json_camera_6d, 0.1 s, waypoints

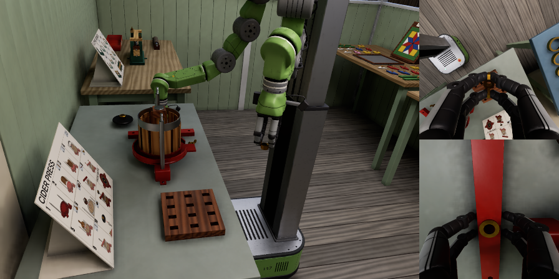R -235 -34 1587, -5 87 48, 20 48 -85, 48, tips 18 -32 147, 18 32 146, -18 32 146, -18 -32 147. L 153 5 883, -6 87 49, -36 44 -82, 0, tips 18 7 147, 18 -8 147, -18 -8 146, -18 7 146. Base. Camera 765, 6 -87 -48
{"right": {"position": [-0.235, -0.034, 1.587], "rotation": [0.978, -0.051, 0.203, 0.202, 0.483, -0.852], "gripper": 0.048, "thumb": [0.018, -0.032, 0.147], "index": [0.018, 0.032, 0.146], "middle": [-0.018, 0.032, 0.146], "ring": [-0.018, -0.032, 0.147]}, "left": {"position": [0.153, 0.005, 0.883], "rotation": [0.932, 0.222, -0.288, -0.359, 0.438, -0.824], "gripper": 0.000, "thumb": [0.018, 0.007, 0.147], "index": [0.018, -0.008, 0.147], "middle": [-0.018, -0.008, 0.146], "ring": [-0.018, 0.007, 0.146]}, "base": [0.000, 0.000, 0.000]}

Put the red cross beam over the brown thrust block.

{"right": {"position": [-0.235, -0.034, 1.587], "rotation": [0.975, -0.054, 0.215, 0.214, 0.486, -0.848], "gripper": 0.022, "thumb": [0.018, -0.022, 0.146], "index": [0.018, 0.022, 0.146], "middle": [-0.018, 0.021, 0.146], "ring": [-0.018, -0.021, 0.146]}, "left": {"position": [0.153, 0.005, 0.882], "rotation": [0.932, 0.222, -0.288, -0.359, 0.437, -0.825], "gripper": 0.000, "thumb": [0.018, -0.011, 0.138], "index": [0.018, 0.018, 0.132], "middle": [-0.018, 0.015, 0.134], "ring": [-0.018, -0.014, 0.134]}, "base": [0.000, 0.000, 0.000]}
